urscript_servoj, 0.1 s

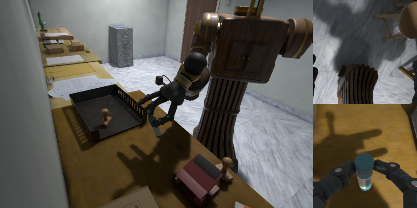R joints 39 3 98 -25 -104 119, 686 -363 929, 47 -46 -76, -69 -72 1, 20, tips 0 -20 145, 23 90 138, 0 17 146, -23 90 139. L joints 6 123 126 -63 59 -35, 449 364 1047, 28 -11 -95, 36 -91 21, 126, tips 0 76 145, 23 -74 147, 0 -74 147, -23 -74 147. Torso joints 625. Camera 1165 -260 1285, -84 -17 -51, -23 97 5
servoj([0.6824, 0.0567, 1.7034, -0.4330, -1.8072, 2.0739]) # right
rq_move(215) # right
set_thumb([0.000, -0.020, 0.145]) # right
set_index([0.023, 0.090, 0.138]) # right
set_middle([0.000, 0.017, 0.146]) # right
set_ring([-0.023, 0.090, 0.139]) # right
servoj([0.1063, 2.1420, 2.2014, -1.0914, 1.0347, -0.6098]) # left
rq_move(0) # left
set_thumb([0.000, 0.076, 0.145]) # left
set_index([0.023, -0.074, 0.147]) # left
set_middle([0.000, -0.074, 0.147]) # left
set_ring([-0.023, -0.074, 0.147]) # left
set_torso([0.625])

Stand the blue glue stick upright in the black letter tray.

servoj([0.6504, 0.2056, 1.7948, -0.2628, -1.8457, 2.0805]) # right
rq_move(245) # right
set_thumb([0.000, -0.014, 0.142]) # right
set_index([0.023, 0.084, 0.141]) # right
set_middle([0.000, 0.007, 0.143]) # right
set_ring([-0.023, 0.083, 0.143]) # right
servoj([0.1067, 2.1425, 2.2021, -1.0920, 1.0347, -0.6088]) # left
